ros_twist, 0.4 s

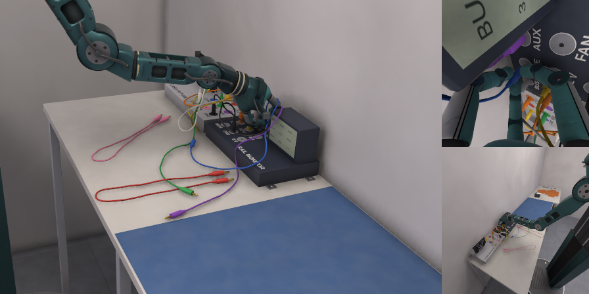R 592 -306 71, 66 0 -75, -38 86 -34, 10, tips 0 -12 152, 14 8 153, -10 6 152. Base. Camera -589 -1072 677, 71 54 -45, 63 -77 6

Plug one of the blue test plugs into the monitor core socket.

twist: {linear: {x: -0.001, y: 0.000, z: -0.024}, angular: {x: 0.00, y: 0.00, z: 0.00}}
gripper: {position: 0.000}
thumb: {thumb_x: 0.000, thumb_y: 0.000, thumb_z: 0.000}
index: {index_x: 0.000, index_y: 0.000, index_z: 0.000}
middle: {middle_x: 0.000, middle_y: 0.000, middle_z: 0.000}
cmd_vel: {linear: {x: 0.000, y: 0.000}, angular: {z: 0.000}}
